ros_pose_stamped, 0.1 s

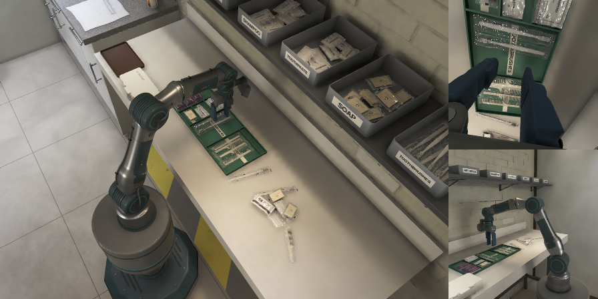R 569 110 100, 1 1 -100, 100 -9 1, 46. Base. Camera -61 -843 1422, 32 49 -81, 84 -55 0
pose: {position: {x: 0.5690, y: 0.1103, z: 0.0996}, orientation: {x: -0.739, y: -0.674, z: -0.008, w: 0.002}}
gripper: {position: 0.0460}
base: {forward: 0.0000, left: 0.0000, turn_left: 0.000}

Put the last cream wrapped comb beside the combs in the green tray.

pose: {position: {x: 0.5560, y: 0.0462, z: 0.1013}, orientation: {x: -0.753, y: -0.658, z: -0.005, w: 0.000}}
gripper: {position: 0.0465}
